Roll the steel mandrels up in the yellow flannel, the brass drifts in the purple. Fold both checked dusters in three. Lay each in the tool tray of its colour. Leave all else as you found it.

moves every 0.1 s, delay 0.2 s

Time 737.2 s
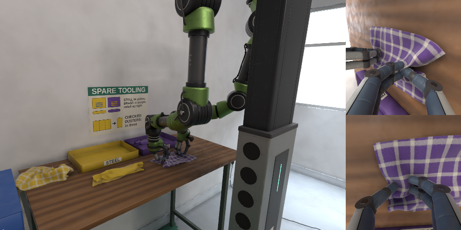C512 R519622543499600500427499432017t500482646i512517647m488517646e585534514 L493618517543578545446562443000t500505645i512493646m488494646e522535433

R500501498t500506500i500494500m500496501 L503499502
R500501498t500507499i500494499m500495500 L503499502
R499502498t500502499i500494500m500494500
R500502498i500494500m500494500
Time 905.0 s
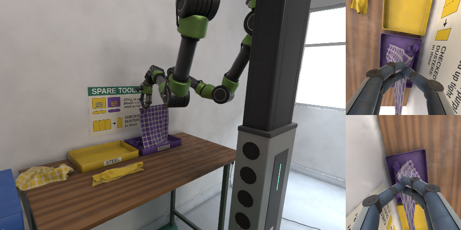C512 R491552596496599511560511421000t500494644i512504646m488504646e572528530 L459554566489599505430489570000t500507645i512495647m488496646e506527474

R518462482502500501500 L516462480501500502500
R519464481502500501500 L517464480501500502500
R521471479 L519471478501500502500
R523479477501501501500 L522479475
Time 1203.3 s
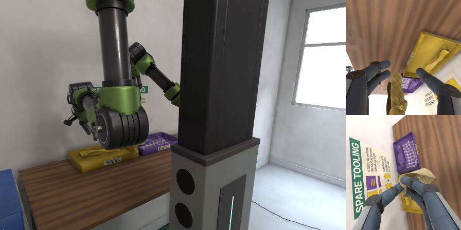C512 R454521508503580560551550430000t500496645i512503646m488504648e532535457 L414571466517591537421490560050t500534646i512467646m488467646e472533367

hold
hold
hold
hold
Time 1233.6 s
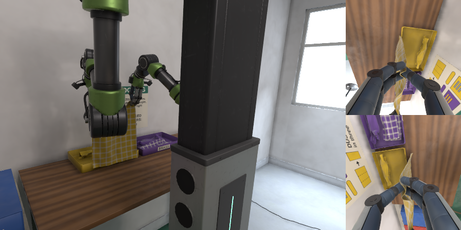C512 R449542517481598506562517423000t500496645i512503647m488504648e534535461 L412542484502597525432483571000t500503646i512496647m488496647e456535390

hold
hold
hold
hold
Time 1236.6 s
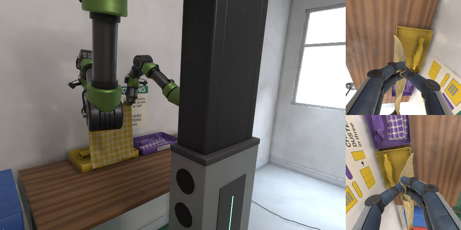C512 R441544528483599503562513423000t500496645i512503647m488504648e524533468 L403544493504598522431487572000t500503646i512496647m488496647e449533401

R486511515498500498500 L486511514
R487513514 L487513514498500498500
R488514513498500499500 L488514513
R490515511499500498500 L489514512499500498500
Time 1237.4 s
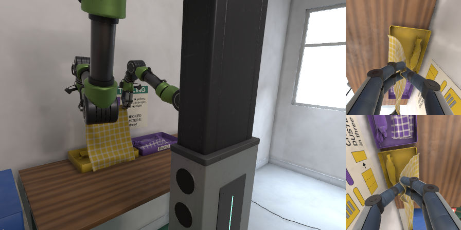C512 R434552536487599500563508422000t500496645i512503647m488504648e517530475 L395552502508598518431492572000t500503646i512496647m488496647e444530409

R494519507499500499500 L493519507499500499500
R495518506 L494518506499500499500
R496516504499500499500 L496516505
R497513503 L498513503
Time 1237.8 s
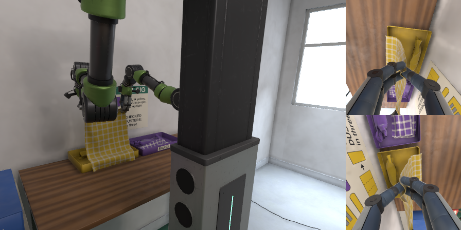C512 R431559539488599498563506422000t500496645i512503647m488504648e515529476 L393559504509598516431495572000t500503646i512496647m488496647e442529411

R498510501 L499510501
hold
R500502500 L500503499
hold
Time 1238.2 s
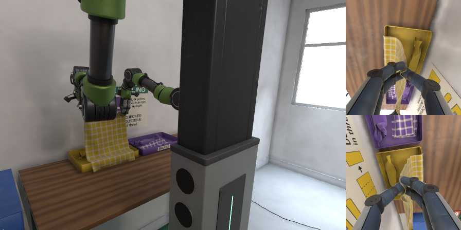C512 R430562539489599497563505422000t500496645i512503647m488504648e515529477 L392562505509598516431495572000t500503646i512496647m488496647e442529411

hold
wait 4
R500499500 L500499501
R498500502 L498499502
R496500504 L496499504
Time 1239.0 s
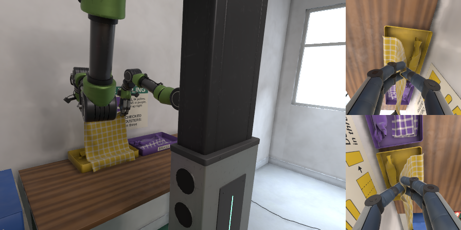C512 R430562540489599497563505422000t500496645i512503647m488504648e515529477 L392562505509598516431495572000t500503646i512496647m488496647e442529411

R495500506 L495499506
R494499507 L494499507
R494499507 L493499507
R493499507 L493499507
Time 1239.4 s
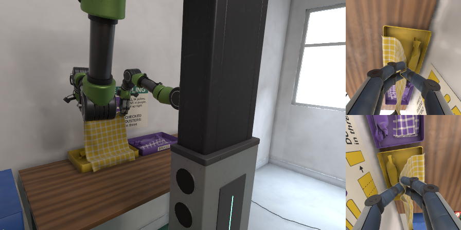C512 R429562541489599497563505422000t500496645i512503647m488504648e513528478 L391562507509598516431495572000t500503646i512496647m488496647e441528413

R493500507 L493500507
R493500507 L493500507
R493500507 L493500507
R493500507 L494501507
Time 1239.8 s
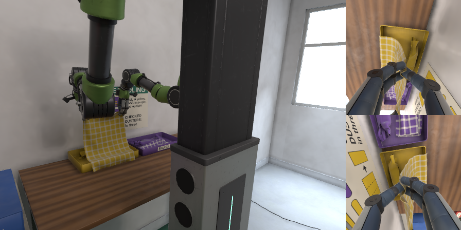C512 R426562544489599497563505422000t500496645i512503647m488504648e511527480 L388562509509598516431495572000t500503646i512496647m488496647e439527416

R494501507 L494501507
R494502507 L494502507
R494503507 L494502507
R494503506 L494503506
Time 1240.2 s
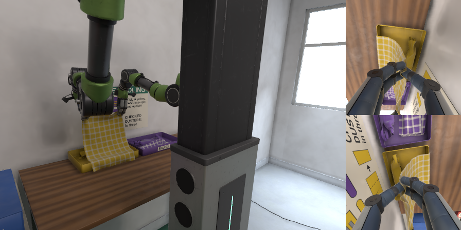C512 R424563546489599497563505422000t500496645i512503647m488504648e508525482 L386563512509598516431495572000t500503646i512496647m488496647e437526418

R495503505 L495502505
R497502503 L496502504
R498501502 L498501502
R499500501
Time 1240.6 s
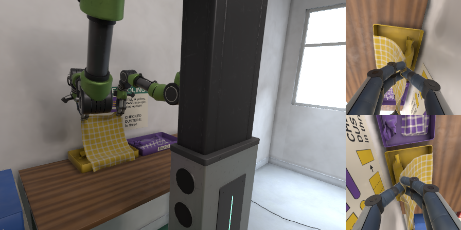C512 R422564549489599497563505422000t500496645i512503647m488504648e507524484 L384564515509598516431495572000t500503646i512496647m488496647e436524420

L500500500
hold
hold
hold
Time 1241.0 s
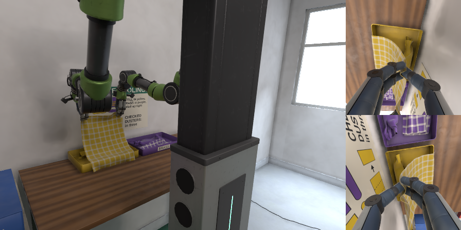C512 R422564549489599497563505422000t500496645i512503647m488504648e506524484 L383564515509598516431495572000t500503646i512496647m488496647e436524421

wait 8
R501497499 L501497499
R500496500 L500496499
R500493500 L500493500
R499491501501500501500 L500492500
R500490501 L499490501501500500500
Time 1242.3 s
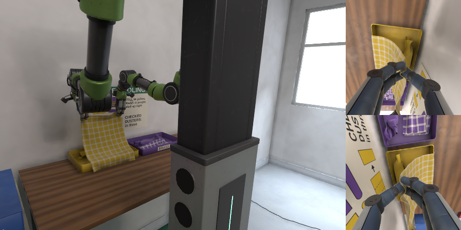C512 R421564549489599497563505422000t500496645i512503647m488504648e506524484 L383564515509598516431495572000t500503646i512496647m488496647e436524421

R500490501 L499490501
R500490500 L499489501501500501500
R499489500501500501500 L499489500
R499489500 L500489500501499501500
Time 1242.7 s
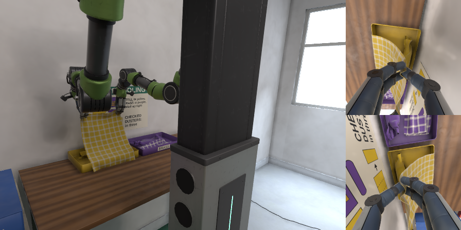C512 R421561550488599498563506422000t500496645i512503647m488504648e506523485 L383561516509598517431494572000t500503646i512496647m488496647e435524421

R499490501 L500489500
R500491501 L500490501501500501500
R500492501501500501500 L499491501
R500493500 L500493500
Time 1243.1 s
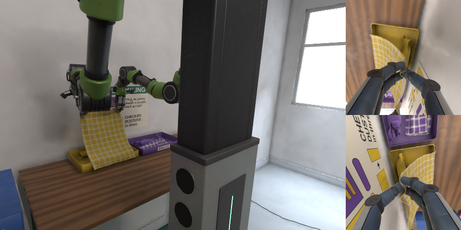C512 R421558550487599499563507422000t500496645i512503647m488504648e505523485 L382558516508598518431493572000t500503646i512496647m488496647e435523422

R500495500 L500495500
R500496499
hold
hold
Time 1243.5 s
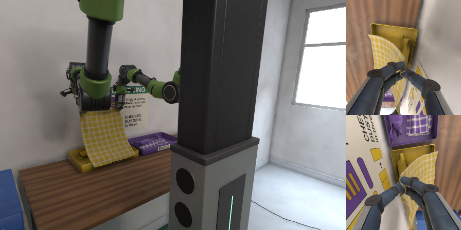C512 R420556551487599500562508422000t500496645i512503647m488504648e505523485 L382556516507598518431492572000t500503646i512496647m488496647e435523422

R501499499
hold
hold
hold
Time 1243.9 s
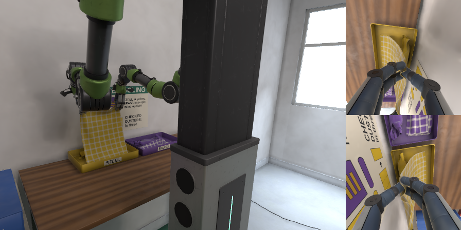C512 R420556551486599500562508422000t500496645i512503647m488504648e505523485 L382556517508598518431492572000t500503646i512496647m488496647e435523422

hold
hold
hold
hold
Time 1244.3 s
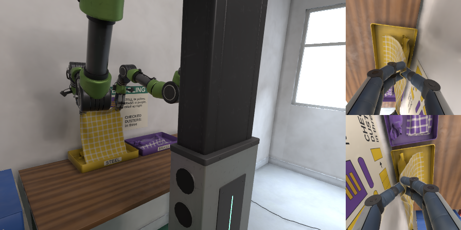C512 R420556551486599500562508422000t500496645i512503647m488504648e505523485 L382556517507598518431492572000t500503646i512496647m488496647e435523422

hold
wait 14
R501503499e498503502 L501503499e499504501
R501511499e498511502 L501510499e499511501
R501521499e498519501 L501520499e499520501
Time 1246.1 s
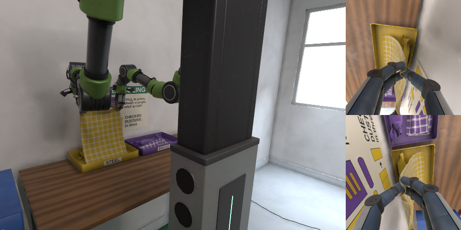C512 R420556551486599500562508422000t500496645i512503647m488504648e505523485 L382556517507598518431492572000t500503646i512496647m488496647e435523422

R501527499e499525501 L501527499e499525501
R501529499e499527501 L500529499e499527501
R501524499e498526502 L500525499e499526501
R501516499e498518502 L501516499e499518502
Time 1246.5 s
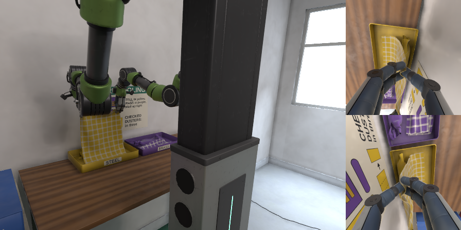C512 R420563551487599500562508422000t500496645i512503647m488504648e505530485 L382562516507598518431492572000t500503646i512496647m488496647e435530422

L501507499
hold
R501500499
hold
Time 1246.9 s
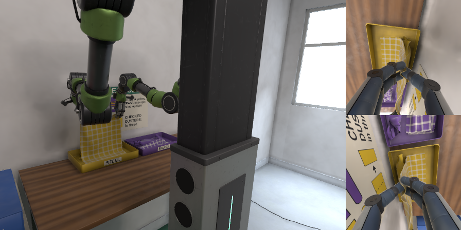C512 R420568551486599500562508422000t500496645i512503647m488504648e505535485 L382568517507598518431492572000t500503646i512496647m488496647e435535422

hold
hold
hold
hold
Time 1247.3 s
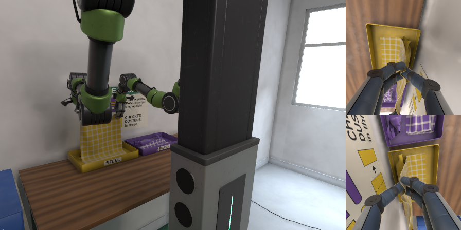C512 R420568551487599500562508422000t500496645i512503647m488504648e505535485 L382568516508598518431492572000t500503646i512496647m488496647e435535422

hold
R502500498501499501500 L503500497501499501500
R504503496 L505502496
R507506494502499502500 L507505493502499502500
R509508493503498503500 L509507492503499502500
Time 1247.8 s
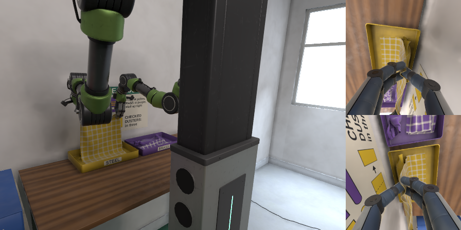C512 R421568551486599500563509423000t500496645i512503647m488504648e506535485 L382568516507598519431491572000t500503646i512496647m488496647e435536421

R509510492503498503500 L511509490503498503500
R509511491503498503500 L511510490503498503500
R509511491503499503500 L511511490503498503500
R509512491 L510511490
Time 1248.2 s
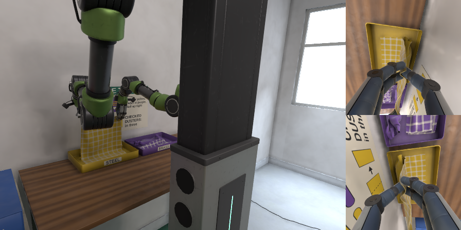C512 R423571548483599503564513424000t500496645i512503647m488504648e510538481 L385571513504598522430487570000t500503646i512496647m488496647e439539417

R509512492502499502500 L510512490502499502500
R508512492 L509511491
R508512492 L509512491
R508512492 L509512491
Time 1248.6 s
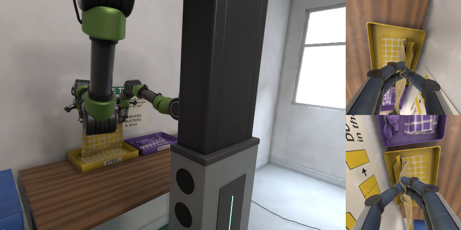C512 R425575546481598505564517425000t500496645i512503647m488504648e514541478 L388575511501597524430484569000t500503646i512496647m488496647e442541412

R508512492 L509512492
R508513492 L508512492
R508513492 L508513492
R508512493 L508513492
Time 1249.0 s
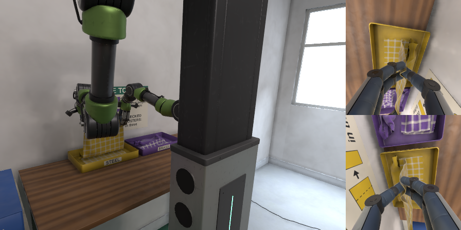C512 R428579544481598505564517425000t500496645i512503647m488504648e517542475 L390579508501597524429483569000t500503646i512496647m488496647e445543408

R508512492 L508513492
R508512492 L508513492
R508512492 L508513492
R508512492 L508513492
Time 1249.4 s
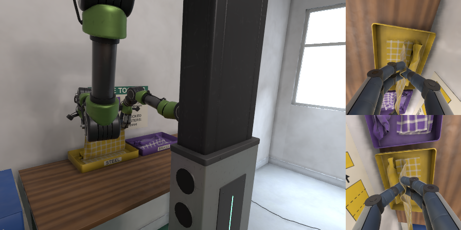C512 R430584541481598505564517425000t500496645i512503647m488504648e520543473 L393583506501597524429484569000t500503646i512496647m488496647e447544405

R508512492 L508513492
R508512492499500499500 L509513491
R508512492 L508512492499500499500
R508511492499500499500 L508512492
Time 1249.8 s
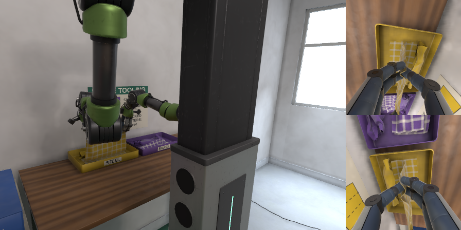C512 R433588539481598505564516425000t500496645i512503647m488504648e523544471 L395588503501597524430484569000t500503646i512496647m488496647e448545402

R507510493499500499500 L508511492499500498500
R507509494499500499500 L507509493
R506507495 L506507494499500499500
R505505496499500499500 L504505496
